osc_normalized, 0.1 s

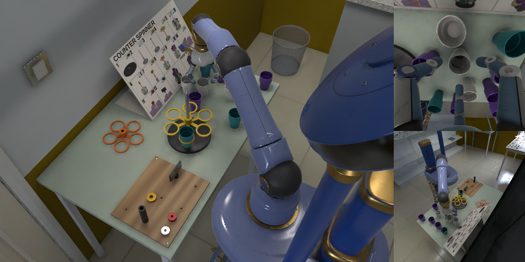R 526 -379 105, 0 0 -100, -45 -89 0, 70, tips 0 -43 147, 37 22 146, -37 22 147. Base. Camera -27 550 1156, 33 -51 -79, -86 -51 -2

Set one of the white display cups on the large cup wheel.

[0.000, 0.000, 0.000, 0.000, 0.000, 0.000, 0.01, 0.000, 0.000, 0.000, 0.000, 0.000, 0.000, 0.000, 0.000, 0.000, 0.000, 0.000, 0.000]
